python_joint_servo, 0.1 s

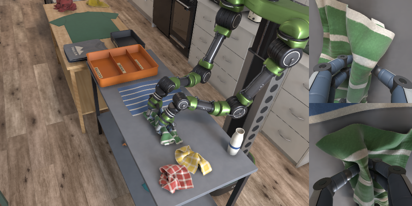R joints -19 22 87 -10 -70 -157, 637 -34 20, 0 8 -100, -100 2 0, 4, tips 0 -9 141, 12 10 144, -12 13 145. L joints -14 20 91 -7 -71 -162, 636 89 23, 0 -8 -100, 100 5 0, 13, tips 0 19 144, 12 -13 145, -12 -9 146. Torso joints 598. Base. Camera 1150 924 1083, -35 -67 -65, -90 42 5
right.servo_j([-0.337, 0.391, 1.514, -0.178, -1.226, -2.748])
right.gripper.move(0.004)
right.move_thumb(0.000, -0.009, 0.141)
right.move_index(0.012, 0.010, 0.144)
right.move_middle(-0.012, 0.013, 0.145)
left.servo_j([-0.237, 0.348, 1.585, -0.125, -1.241, -2.830])
left.gripper.move(0.013)
left.move_thumb(0.000, 0.019, 0.144)
left.move_index(0.012, -0.013, 0.145)
left.move_middle(-0.012, -0.009, 0.146)
torso.move(0.598)
base.move(0.000, 0.000, 0.000)

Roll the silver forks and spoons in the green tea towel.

right.servo_j([-0.337, 0.391, 1.511, -0.178, -1.223, -2.747])
right.gripper.move(0.000)
right.move_thumb(0.000, 0.007, 0.133)
right.move_index(0.012, -0.005, 0.138)
right.move_middle(-0.012, -0.003, 0.139)
left.servo_j([-0.236, 0.347, 1.580, -0.124, -1.236, -2.830])
left.gripper.move(0.000)
left.move_thumb(0.000, 0.016, 0.144)
left.move_index(0.012, -0.012, 0.145)
left.move_middle(-0.012, -0.006, 0.145)
